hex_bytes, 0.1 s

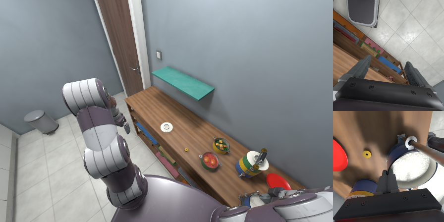R 540 781 86, -14 98 14, -74 -1 -68, 5. L -292 594 416, 0 100 0, -95 0 31, 94. Base. Camera 862, 0 71 70, 100 0 0

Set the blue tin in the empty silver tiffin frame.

8177F885B800800800FED7FD7FC7FF800800800000800800800
